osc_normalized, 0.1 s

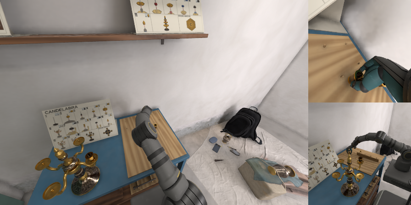R 664 15 39, 0 0 -100, 97 26 0, 12, tips 13 21 104, 14 55 105, 6 36 59. Base. Camera 22 128 707, 76 -29 -59, -36 -93 0

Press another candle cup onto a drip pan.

[-0.027, 0.053, 0.106, 0.002, 0.007, 0.041, 1.00, 0.000, 0.000, 0.000, 0.000, 0.000, 0.000, 0.000, 0.000, 0.000, 0.000, 0.000, 0.000]
